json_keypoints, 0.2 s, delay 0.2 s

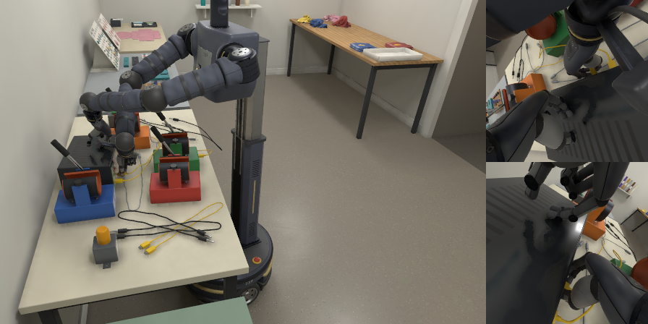R 478 -58 845, 17 -2 -99, -38 -92 -5, 12, tips 15 33 124, 25 61 125, 7 60 125, -10 43 56, -22 42 51. L 557 -148 953, 50 -30 -82, 87 15 47, 25, tips 15 -25 124, 23 -64 124, 6 -68 125, -10 -40 66, -22 -39 60. Base. Camera 736 1316 1711, -45 -72 -52, -86 51 4
{"right": {"points": [458.4, -55.8, 963.6, 484.6, -43.0, 846.1, 472.3, -72.4, 844.5], "thumb": [14.8, 33.3, 123.9], "index": [25.2, 60.5, 125.5], "middle": [7.0, 59.9, 124.7], "ring": [-9.8, 42.8, 55.7], "little": [-21.8, 41.9, 50.6]}, "left": {"points": [497.1, -112.0, 1050.5, 576.4, -144.1, 963.4, 537.0, -150.9, 941.8], "thumb": [14.8, -25.5, 124.5], "index": [23.3, -63.6, 124.2], "middle": [6.1, -68.1, 125.1], "ring": [-9.8, -40.4, 65.8], "little": [-21.6, -39.4, 59.8]}, "base": [0.0, 0.0, 0.000]}

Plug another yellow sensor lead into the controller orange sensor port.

{"right": {"points": [469.4, -57.8, 962.2, 494.4, -50.3, 844.7, 486.7, -69.0, 843.6], "thumb": [19.9, 62.1, 111.9], "index": [22.2, 47.4, 120.3], "middle": [5.5, 44.3, 117.1], "ring": [-9.9, 43.0, 55.4], "little": [-21.4, 41.5, 51.4]}, "left": {"points": [501.5, -111.7, 1041.9, 584.8, -142.7, 956.7, 537.2, -150.9, 930.8], "index": [26.0, -82.9, 126.7], "middle": [6.0, -68.7, 125.7], "ring": [-9.7, -40.5, 65.7], "little": [-21.4, -39.4, 60.2]}, "base": [0.0, 0.0, 0.001]}
